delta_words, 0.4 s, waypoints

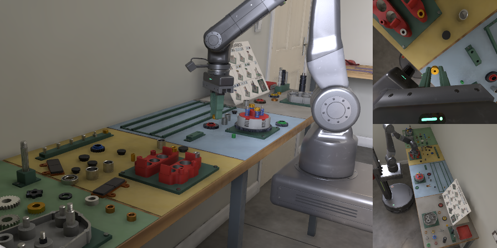R 99 306 1194, 0 100 -1, -39 1 92, 19. Base. Camera 1283, 1 27 96, 100 -3 0

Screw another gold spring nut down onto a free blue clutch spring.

R right 54 away 86 tipaway 1 ccw 30 close 19 B500500500
